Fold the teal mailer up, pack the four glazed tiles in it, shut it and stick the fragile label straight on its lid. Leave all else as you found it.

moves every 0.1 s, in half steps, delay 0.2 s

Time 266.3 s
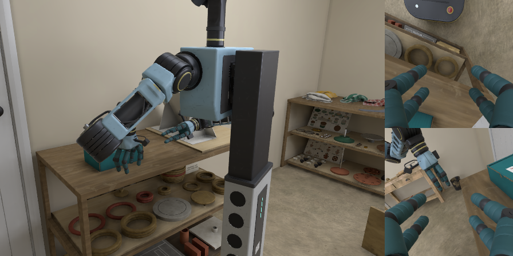C516 R478603566431516429439542568060t519462631i519538631m481538631r481461631e587574586 L443617512498600504455503411059t518538631i519462631m481462631r481538631e441563433

hold
hold
hold
hold
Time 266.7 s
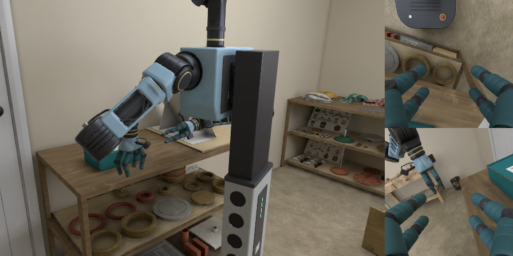C516 R478604567431516429439542568060t519462631i519538631m481538631r481461631e587574586 L445618508500600500449500414059t518538631i519462631m481462631r481538631e441562431

R504500499 L502500499
R505500497
hold
hold
R502498499
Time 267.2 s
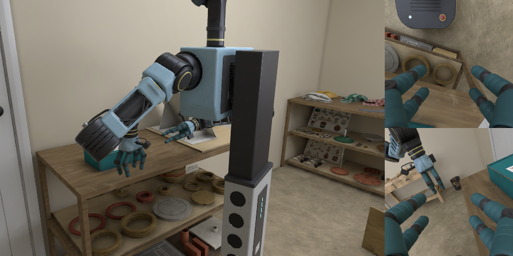C516 R478604566431516429439542568060t519462631i519538631m481538631r481461631e587574586 L445618508500600500449500414059t518538631i519462631m481462631r481538631e441562431

hold
hold
hold
hold
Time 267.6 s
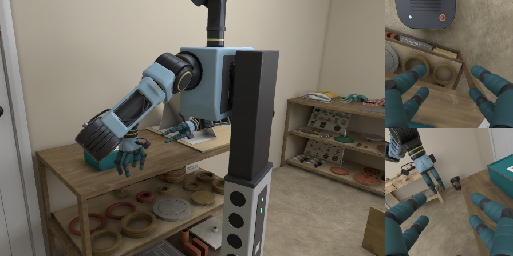C516 R479603566431516429440542568060t519462631i519538631m481538631r481461631e587573586 L445618508500600500449500414059t518538631i519462631m481462631r481538631e441562431

hold
hold
hold
hold
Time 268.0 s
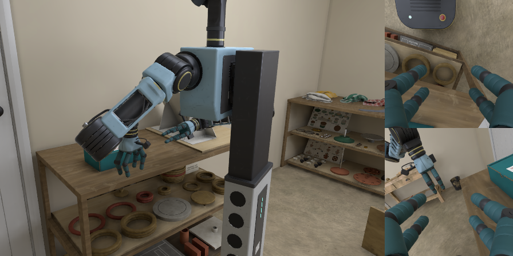C516 R479603566431516429440542568060t519462631i519538631m481538631r481461631e587573586 L445618508500600500449500414059t518538631i519462631m481462631r481538631e441562431

done
